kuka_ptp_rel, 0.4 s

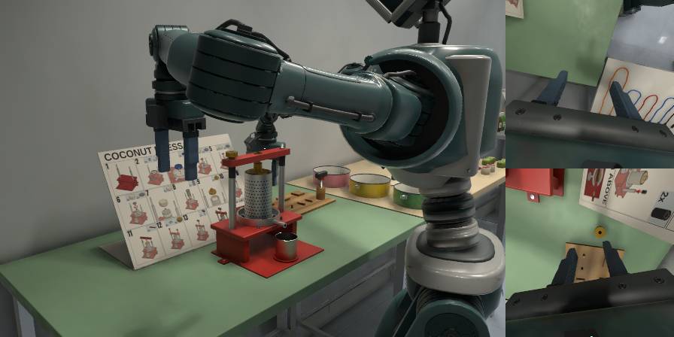R joints 96 52 -113 95 -87 72 -51, 482 -283 126, 0 0 -100, 100 6 0, 42. L joints 115 66 -101 113 -76 97 -64, 400 300 302, 0 0 -100, -94 35 0, 70. Torso joints 437. Base. Camera -38 929 485, 41 -88 -24, -91 -42 0

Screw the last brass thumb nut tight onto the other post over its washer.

R: PTP_REL {A1 -8.68, A2 -5.26, A3 -0.34, A4 -11.26, A5 -1.26, A6 -6.68, A7 -8.80}
L: PTP_REL {A1 0.03, A2 0.07, A3 0.01, A4 0.17, A5 -0.01, A6 -0.01, A7 0.09}
